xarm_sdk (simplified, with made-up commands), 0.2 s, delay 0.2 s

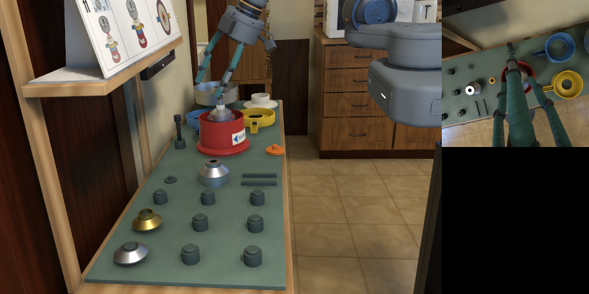R 537 -100 186, 47 -1 -88, 44 -87 24, 67. Camera 374 932 434, 14 -92 -38, -99 -12 -6
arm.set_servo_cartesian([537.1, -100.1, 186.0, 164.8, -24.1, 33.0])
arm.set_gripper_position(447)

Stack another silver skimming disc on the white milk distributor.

arm.set_servo_cartesian([537.0, -100.3, 180.1, 164.9, -24.2, 32.9])
arm.set_gripper_position(370)
